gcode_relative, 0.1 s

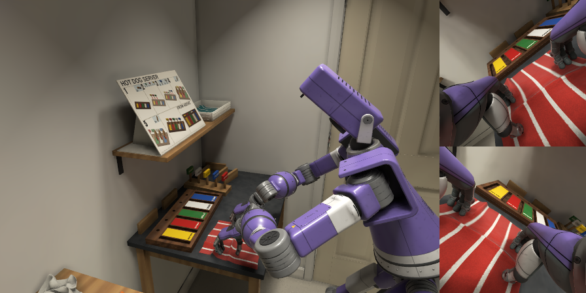R 513 -20 16, 0 0 -100, 100 4 0, 47, tips 15 16 125, 21 78 126, 4 78 126, -13 79 121. L 506 142 16, -1 0 -100, -100 -4 1, 48, tips 15 -15 124, 21 -78 126, 4 -78 125, -13 -79 121. Base. Camera 162 988 792, 38 -86 -34, -92 -40 -2

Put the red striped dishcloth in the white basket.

T1 G91 G1 X0.0 Y0.0 Z0.4 A-0.5 B-0.1 C0.0 S47.6
